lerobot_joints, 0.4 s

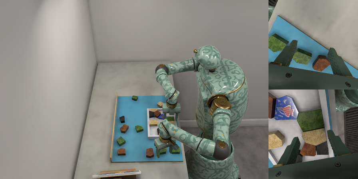R joints 98 -7 -86 98 -132 116 156, 351 109 71, 1 0 -100, -100 0 -1, 61. L joints 109 82 -93 117 131 -114 6, 413 408 95, 0 0 -100, 92 40 0, 69. Torso joints 257. Base. Camera 518 1443 1379, 4 -78 -62, -100 -2 -4
{"right_j1.pos": 97.5, "right_j2.pos": -6.6, "right_j3.pos": -86.3, "right_j4.pos": 98.5, "right_j5.pos": -132.1, "right_j6.pos": 116.1, "right_j7.pos": 155.8, "right_grip.pos": 56, "left_j1.pos": 109.1, "left_j2.pos": 82.4, "left_j3.pos": -93.3, "left_j4.pos": 117.0, "left_j5.pos": 130.7, "left_j6.pos": -114.2, "left_j7.pos": 5.9, "left_grip.pos": 62, "t1.pos": 257.3, "forward.pos": 0.0, "left.pos": 0.0, "turn_left.pos": 0.0}

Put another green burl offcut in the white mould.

{"right_j1.pos": 101.0, "right_j2.pos": 5.8, "right_j3.pos": -86.8, "right_j4.pos": 108.6, "right_j5.pos": -126.9, "right_j6.pos": 113.8, "right_j7.pos": 137.8, "right_grip.pos": 56, "left_j1.pos": 102.2, "left_j2.pos": 73.2, "left_j3.pos": -92.9, "left_j4.pos": 121.2, "left_j5.pos": 123.0, "left_j6.pos": -106.7, "left_j7.pos": -8.7, "left_grip.pos": 62, "t1.pos": 257.2, "forward.pos": 0.1, "left.pos": 0.0, "turn_left.pos": 0.0}
